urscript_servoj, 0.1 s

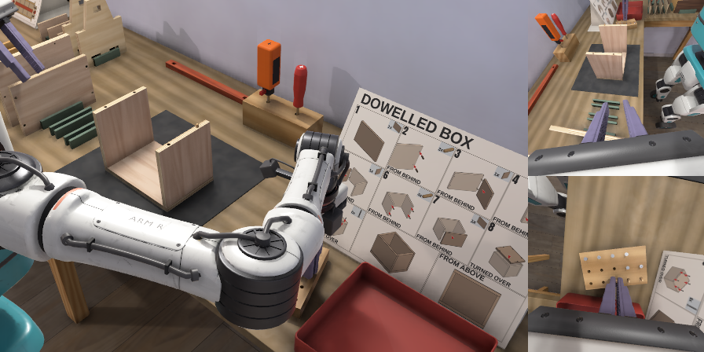R joints 84 81 -96 99 87 -79 -65, 405 -469 43, 0 0 -100, 99 -11 0, 4. L joints 62 72 -53 99 117 -80 -59, 453 266 184, 8 -63 -77, -99 -13 0, 34. Torso joints 409. Base. Camera -192 -743 812, 65 40 -65, 54 -84 1
servoj([1.4744, 1.4063, -1.6763, 1.7281, 1.5200, -1.3761, -1.1280]) # right
rq_move(246) # right
servoj([1.0752, 1.2524, -0.9216, 1.7288, 2.0385, -1.3964, -1.0210]) # left
rq_move(188) # left
set_torso([0.409])
set_base([0.000, 0.000, 0.0000])

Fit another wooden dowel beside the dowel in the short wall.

servoj([1.4987, 1.4147, -1.6515, 1.7427, 1.5303, -1.4245, -1.1241]) # right
rq_move(254) # right
servoj([1.0748, 1.2534, -0.9215, 1.7293, 2.0391, -1.3961, -1.0216]) # left
